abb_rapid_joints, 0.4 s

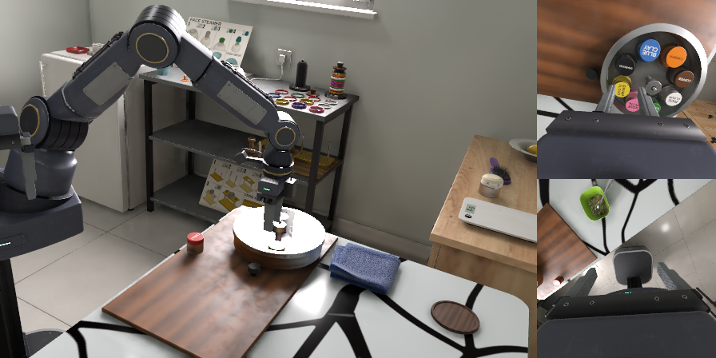R joints -27 39 21 73 -27 86 52, 444 44 328, 0 0 -100, 0 -100 0, 110. L joints 22 39 -49 80 22 55 -33, 352 605 108, 0 0 -100, -59 80 0, 40. Torso joints 494. Base. Camera 1133 45 655, -75 52 -42, 53 84 9
T_ROB_R: MoveAbsJ [-27.4,38.7,20.9,73.5,-26.9,85.7,51.5], vmax, fine, tool0;
T_ROB_R: g_MoveTo 110.0;
T_ROB_L: MoveAbsJ [21.7,39.4,-48.9,80.3,22.5,54.7,-32.6], vmax, fine, tool0;
T_ROB_L: g_MoveTo 40.3;
Set_torso [493.6];
Set_base [0.0,0.0,0.0];

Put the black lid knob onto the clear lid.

T_ROB_R: MoveAbsJ [-27.4,38.7,20.9,73.6,-26.9,85.5,51.6], vmax, fine, tool0;
T_ROB_L: MoveAbsJ [10.9,43.5,-59.2,83.7,30.9,55.2,7.6], vmax, fine, tool0;
Set_torso [494.7];
